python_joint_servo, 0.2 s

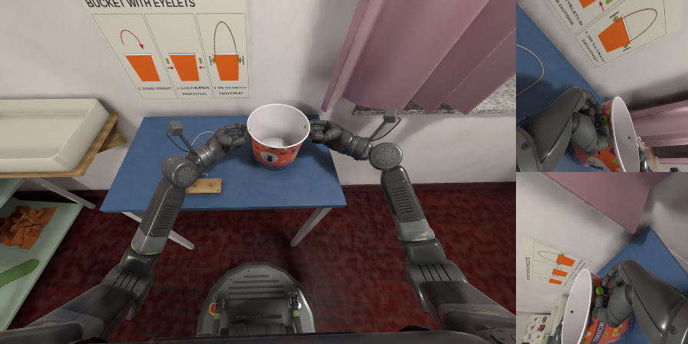R joints 24 33 -7 104 87 -46 59, 551 -155 113, 10 99 3, 94 -8 -32, 11, tips 17 28 107, 17 65 108, 6 43 69, -10 41 60, -22 41 54. L joints 25 16 -21 113 46 -40 86, 541 8 115, 19 -98 6, -93 -16 32, 10, tips 18 -28 106, 18 -65 108, 6 -43 69, -10 -41 60, -21 -39 55. Torso joints 174. Base. Head -2 47. Camera 158 -3 490, 54 -2 -84, -3 -100 0
right.servo_j([0.422, 0.568, -0.119, 1.817, 1.519, -0.811, 1.031])
right.gripper.move(0.011)
right.move_thumb(0.017, 0.028, 0.107)
right.move_index(0.017, 0.065, 0.108)
right.move_middle(0.006, 0.043, 0.069)
right.move_ring(-0.010, 0.041, 0.060)
right.move_little(-0.022, 0.041, 0.054)
left.servo_j([0.428, 0.273, -0.359, 1.967, 0.807, -0.704, 1.510])
left.gripper.move(0.010)
left.move_thumb(0.018, -0.028, 0.106)
left.move_index(0.018, -0.065, 0.108)
left.move_middle(0.006, -0.043, 0.069)
left.move_ring(-0.010, -0.041, 0.060)
left.move_little(-0.021, -0.039, 0.055)
torso.move(0.174)
base.move(0.000, 0.000, 0.000)
head.move(-0.028, 0.822)

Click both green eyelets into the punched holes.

right.servo_j([0.422, 0.569, -0.117, 1.816, 1.521, -0.811, 1.029])
right.move_index(0.017, 0.066, 0.108)
right.move_middle(0.006, 0.043, 0.073)
right.move_ring(-0.010, 0.041, 0.065)
right.move_little(-0.021, 0.039, 0.059)
left.servo_j([0.428, 0.275, -0.358, 1.968, 0.809, -0.704, 1.509])
left.move_thumb(0.017, -0.029, 0.107)
left.move_middle(0.006, -0.043, 0.074)
left.move_ring(-0.010, -0.041, 0.065)
left.move_little(-0.021, -0.039, 0.056)
head.move(-0.027, 0.820)
